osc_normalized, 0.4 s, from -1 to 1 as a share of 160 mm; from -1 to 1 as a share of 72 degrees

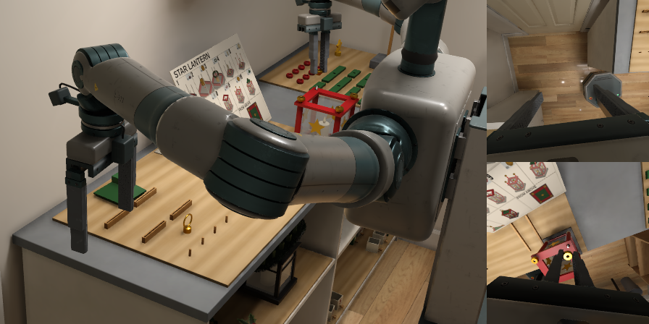R 442 -767 245, -14 10 -99, -61 -79 0, 24. L 426 476 392, 0 0 -100, 0 -100 0, 128. Base. Camera -131 1378 1068, 31 -83 -47, -92 -38 8

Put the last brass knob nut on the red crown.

[0.004, -0.004, -0.134, 0.000, 0.000, 0.000, 0.69, 0.000, 0.000, 0.000, 0.000, 0.000, 0.000, -1.00, 0.000, 0.000, 0.000]
